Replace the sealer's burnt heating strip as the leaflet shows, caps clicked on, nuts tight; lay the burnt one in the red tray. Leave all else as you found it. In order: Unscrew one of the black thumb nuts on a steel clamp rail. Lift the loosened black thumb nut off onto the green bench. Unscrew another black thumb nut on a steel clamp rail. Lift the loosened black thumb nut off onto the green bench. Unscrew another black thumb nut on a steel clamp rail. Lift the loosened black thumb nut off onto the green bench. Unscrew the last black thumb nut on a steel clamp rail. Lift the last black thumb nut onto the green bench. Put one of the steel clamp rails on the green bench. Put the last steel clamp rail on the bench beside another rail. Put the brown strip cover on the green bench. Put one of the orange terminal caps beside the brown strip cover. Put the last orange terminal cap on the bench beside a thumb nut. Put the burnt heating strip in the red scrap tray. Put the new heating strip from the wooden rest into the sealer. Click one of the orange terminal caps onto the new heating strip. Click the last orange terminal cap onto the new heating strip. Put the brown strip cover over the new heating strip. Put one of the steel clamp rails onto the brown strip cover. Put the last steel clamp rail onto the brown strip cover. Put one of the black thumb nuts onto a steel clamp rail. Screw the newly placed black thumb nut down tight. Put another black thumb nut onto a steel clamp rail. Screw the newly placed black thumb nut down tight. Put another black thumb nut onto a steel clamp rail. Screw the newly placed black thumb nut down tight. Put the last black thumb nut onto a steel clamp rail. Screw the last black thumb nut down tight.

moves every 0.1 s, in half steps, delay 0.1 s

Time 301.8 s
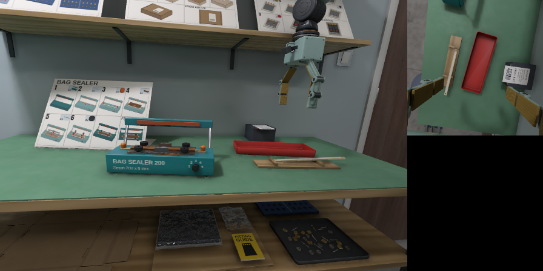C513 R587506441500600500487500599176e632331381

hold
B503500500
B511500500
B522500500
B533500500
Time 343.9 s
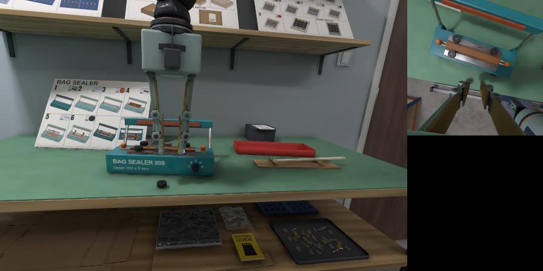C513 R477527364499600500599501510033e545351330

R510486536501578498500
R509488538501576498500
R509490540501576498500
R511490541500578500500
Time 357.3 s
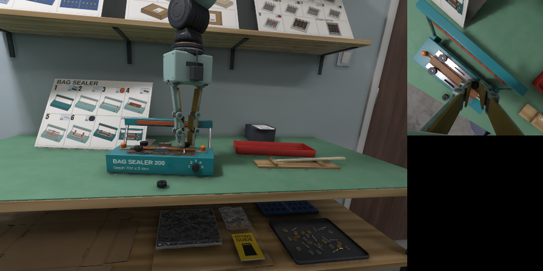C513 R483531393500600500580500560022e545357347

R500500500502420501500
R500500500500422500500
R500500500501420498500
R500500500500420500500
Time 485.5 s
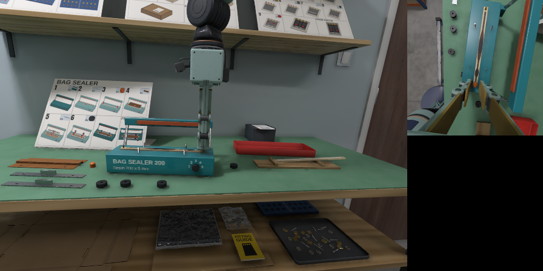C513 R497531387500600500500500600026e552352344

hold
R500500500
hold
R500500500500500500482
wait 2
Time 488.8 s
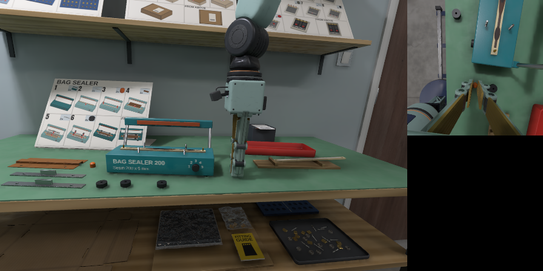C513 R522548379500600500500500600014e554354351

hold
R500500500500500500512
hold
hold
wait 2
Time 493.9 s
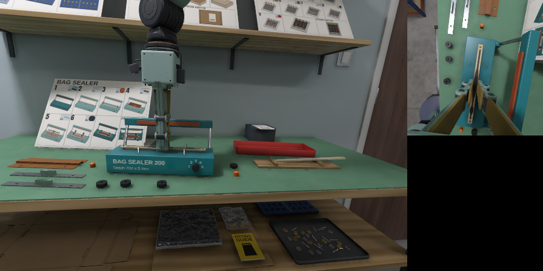C513 R467532387500600500500500600013e536361344

R509448505
R521432513
R545430524502500499500
R569436536
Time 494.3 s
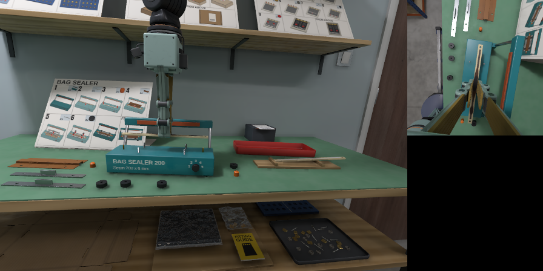C513 R469521388499600500500500600013e543356341

R585450545504502499500
R591466551505502497500
R595478552506500495500
R599486553506500495500
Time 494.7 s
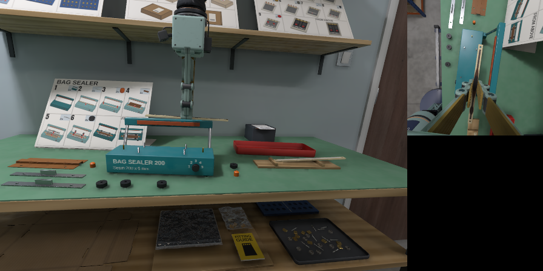C513 R486510397498600503501497600013e558348340

R599492551507502496500
R597498551507502496500
R597504553508500494500
R599508553
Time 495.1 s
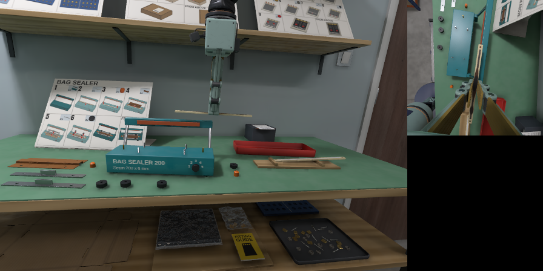C513 R507508408498600506501494600013e570344341

R599512553506502495500
R599514553507502496500
R597520551507502496500
R596524550508502494500
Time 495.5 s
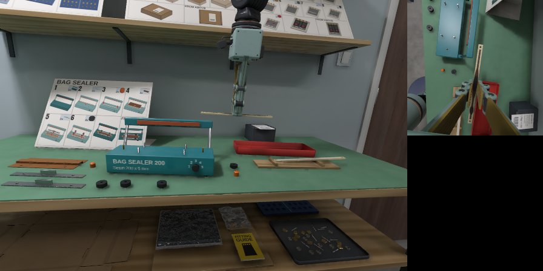C513 R528510419498600509501491600013e579342345

R595528552508500494500
R594532549507500496500
R592540549507502496500
R588546546507502496500
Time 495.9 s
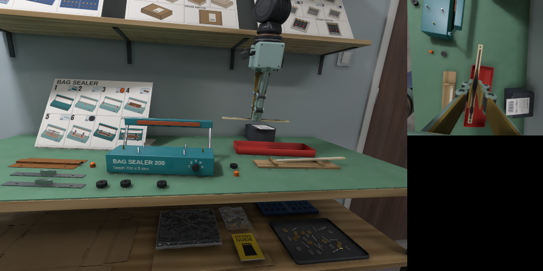C513 R548516430499599513501487599013e587343351

R578554540507502496500
R563556534
R541554523506500495500
R525550514
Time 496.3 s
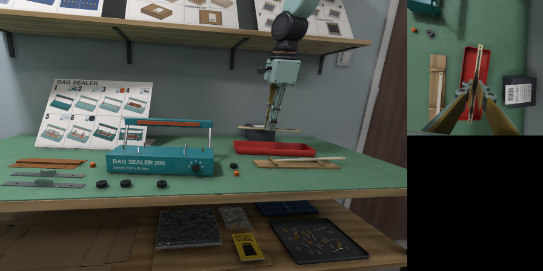C513 R565526439499599516502484599013e591347362

R513538506
R505526504
R501512498
hold
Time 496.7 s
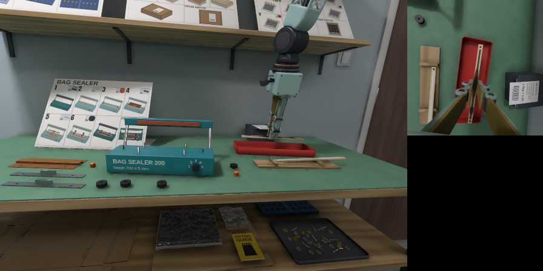C513 R568535441500598518502482598013e590350369

hold
hold
R502516499
R504532499
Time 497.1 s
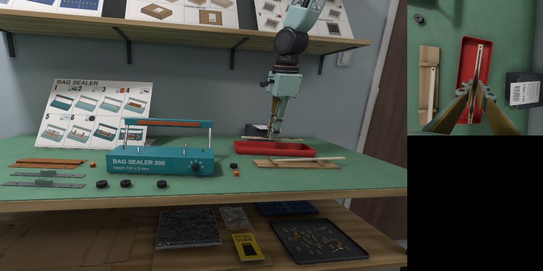C513 R568535441501598518502482598013e589351369

R502542499
R501538498500500500500
R500532500
R500524500
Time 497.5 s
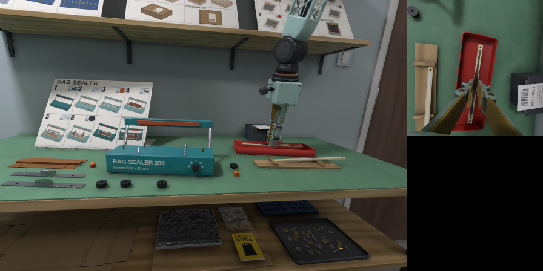C513 R569543440501598518502482598013e587355375

R501516498
R500512500
hold
hold
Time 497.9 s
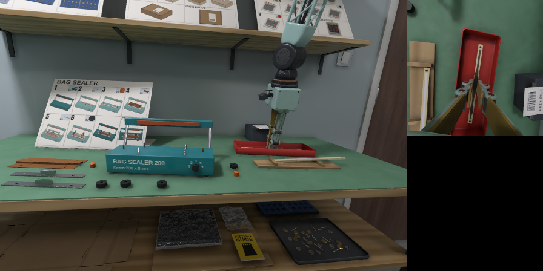C513 R569547441501598518502482598013e586357379

hold
R500500500500500500510
R500500500500500500509
hold
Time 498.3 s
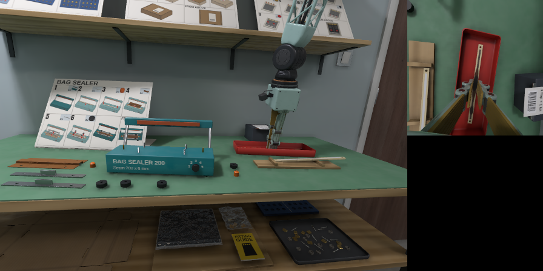C513 R569547441501598518502482598014e586357379

hold
hold
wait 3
R501486498
R502468499
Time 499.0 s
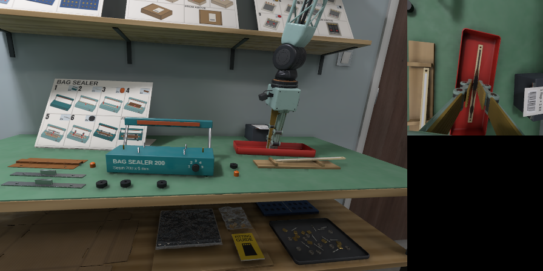C513 R569547441501598518502482598021e586357379

R507446492496500499500
R513438479492498498500
R527438454489498497500
R542450431489496497500
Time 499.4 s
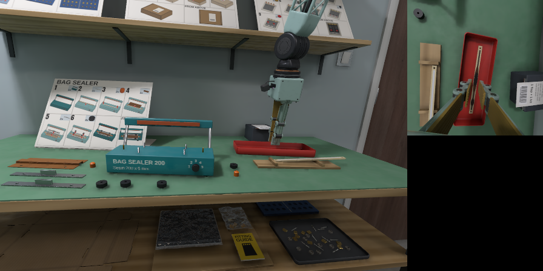C513 R570537438501599516501484599022e590351370

R552470418487496496500
R556490413487498494500
R552508420487498494500
R546516426487498494500
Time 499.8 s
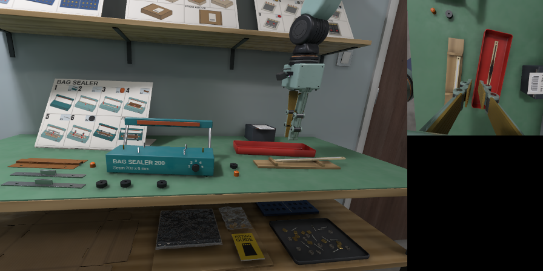C513 R581530422503600509499491600022e597344358

R535524442487498494500
R525530459
R515528477492500498500
R507522490
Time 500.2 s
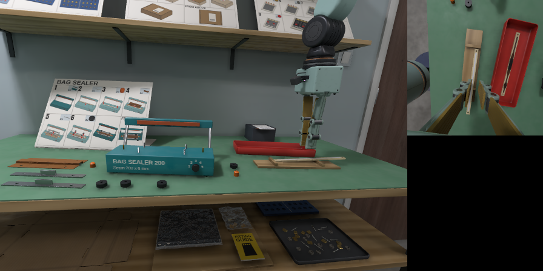C513 R588534409505600503497497600022e599344358

R501512498
hold
hold
hold
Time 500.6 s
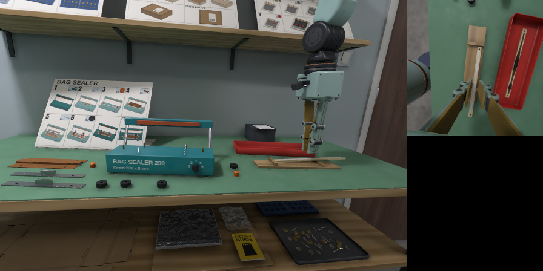C513 R589537408506600501497500600022e598345361

R502514499499500498503
R504526499499500498503
R502530501
R502524499
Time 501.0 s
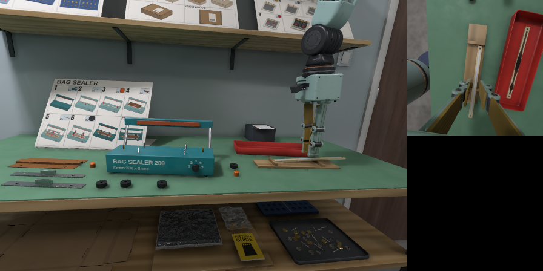C513 R590540408507600500497501600025e597347365

R500520500
R500514500
R500506500
hold
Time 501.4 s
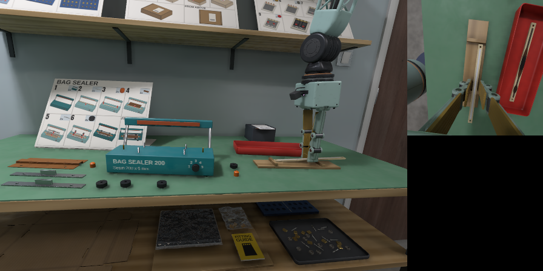C513 R590545408507600500497501600025e596350369

hold
hold
R500500500500500500482
hold
hold
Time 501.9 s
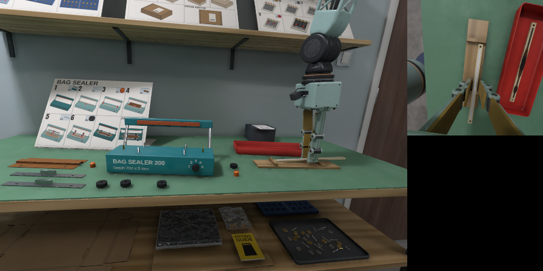C513 R590545408507600500497500600025e596350369

hold
hold
hold
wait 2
R500486500
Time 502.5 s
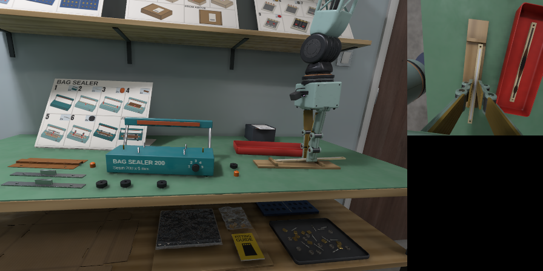C513 R590545408507600500497500600013e596350369

R496470499
R482454490
R462448480500500500500
R435450468
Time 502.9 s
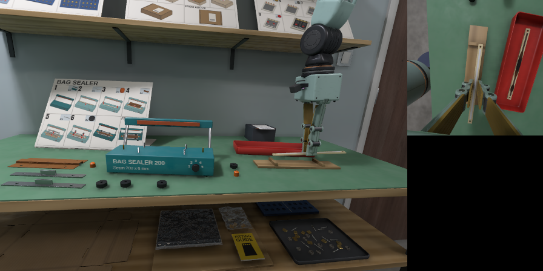C513 R587538407507600500497500600013e596346363

R414460459499500502500
R403470456497500503500
R398476456496500507500
R396482458
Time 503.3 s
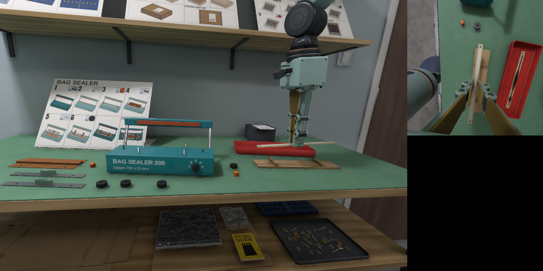C513 R569529398508600502497498600013e590341348

R395484462
R392486465496502507500
R391488467
R392490471495500509500
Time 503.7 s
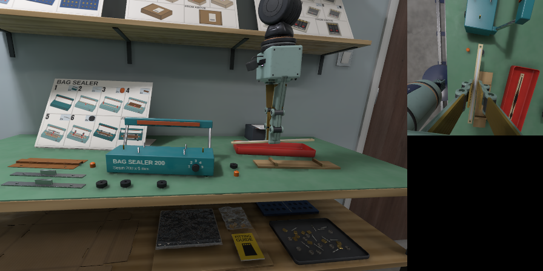C513 R546525390507600502498498600013e581341341

R391494475
R389496481498500508500
R386496484498502508500
R387496486
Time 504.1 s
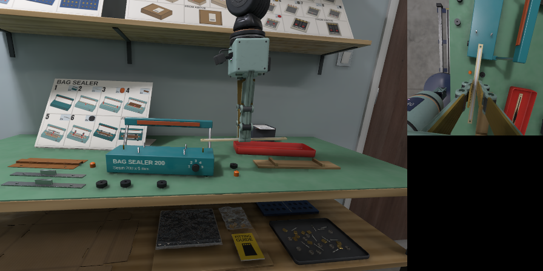C513 R523523385505600501498499600013e570343338

R388500491
R386502497498500508500
R385502500
R388504504
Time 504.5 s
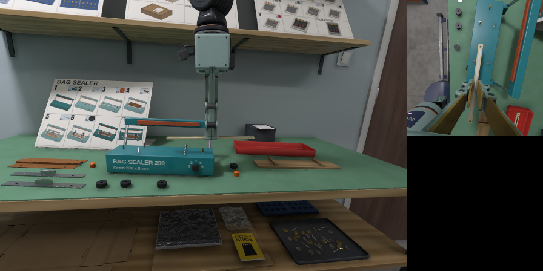C513 R499523384504600500499500600013e558347338

R389508506500502506500
R398512511
R410512512500500508500
R429516512
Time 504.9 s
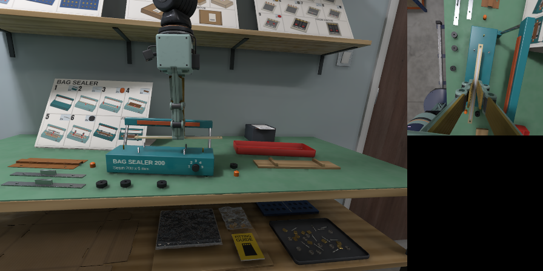C513 R476524385503600500500500600013e545354340

R449520510
R473522506
R491520501
R500514500
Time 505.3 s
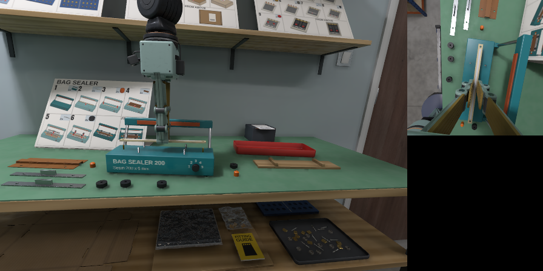C513 R467528387501600500500500600013e537359343

hold
hold
hold
hold
R500502500
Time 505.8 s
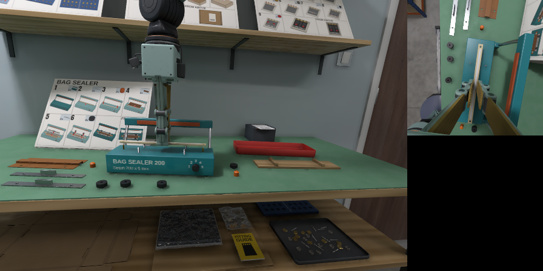C513 R467529387500600500500500600013e537360343

hold
R500504500
R500506500
R500510500
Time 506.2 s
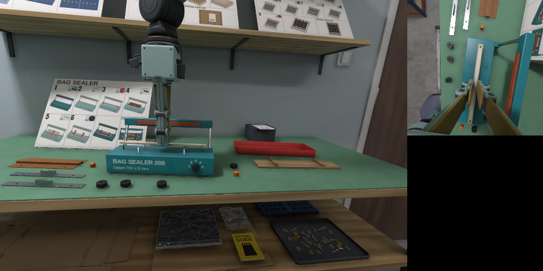C513 R467530387500600500500500600013e537360343

R500510500
R500510500
R500510500
R500510500
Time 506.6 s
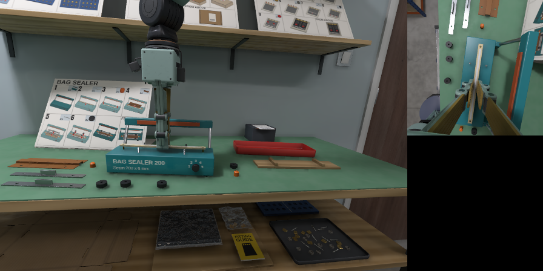C513 R467532387500600500500500600013e536361344

R502510501
R502510501
R500508500
hold
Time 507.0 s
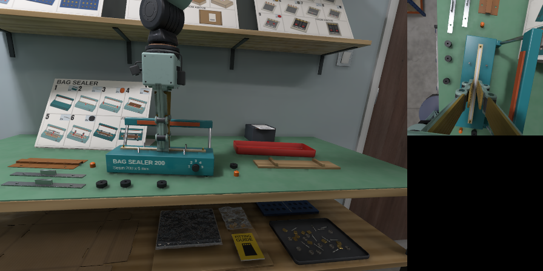C513 R467534387500600500500500600013e535362345

R500500500
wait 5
R500500500500500500511
hold
hold
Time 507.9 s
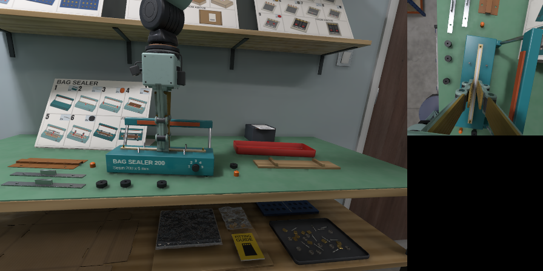C513 R467534387500600500500500600014e535362345

hold
hold
hold
R498486499500500500510
R496470499
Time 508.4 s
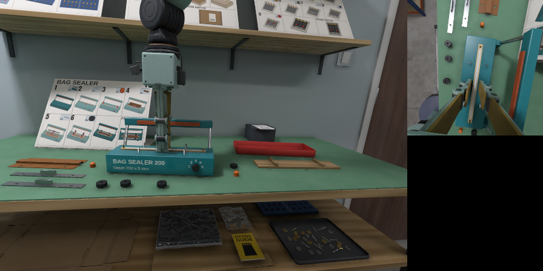C513 R467534387500600500500500600027e535362345

R485454500
R466450500
R435458499
R413472498
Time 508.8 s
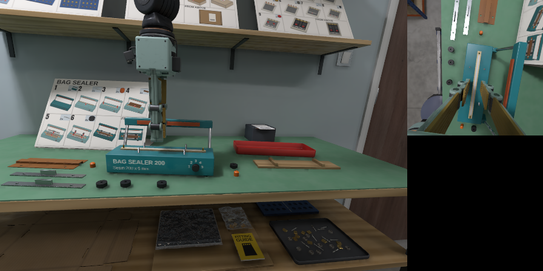C513 R462524387500600500500500600034e537359342

R400490499
R398500498
R396512500
R398520498
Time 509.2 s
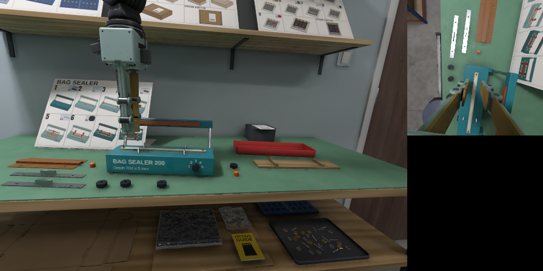C513 R441522386501600500500500600034e527366342

R402532499
R408542499
R425550500
R442552499
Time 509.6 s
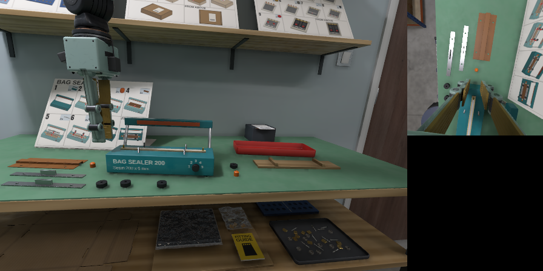C513 R421528386502600500500500600034e512379343

R461550498
R477544499
R491534501
R498524501
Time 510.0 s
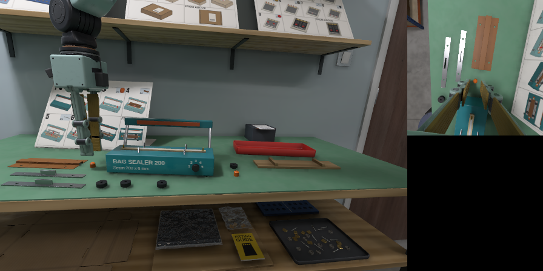C513 R414538386501600500500500600034e503389345

R500514500
hold
hold
hold
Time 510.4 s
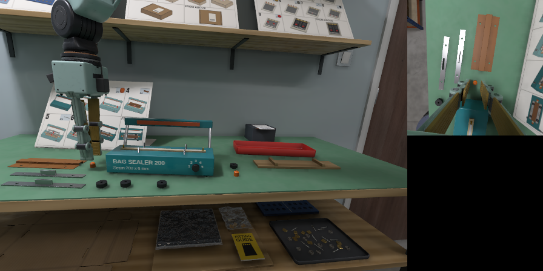C513 R414541386500600500500500600034e503390345

R500512500500500500492
R500524500
R500530500
R500526500
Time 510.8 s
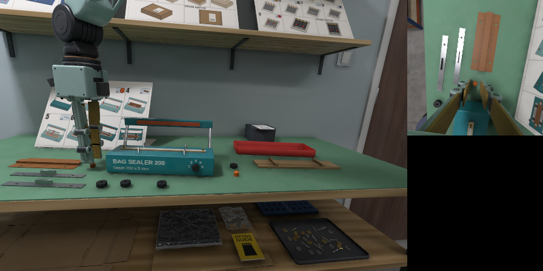C513 R414544386500600500500500600027e502391346

R500520500
R500514500
R500506500
hold
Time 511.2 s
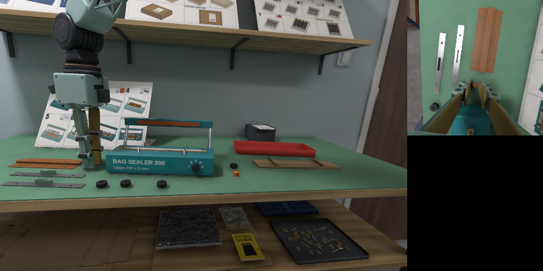C513 R414548386500600500500500600026e500393346

hold
R500500500500500500482
hold
hold
hold
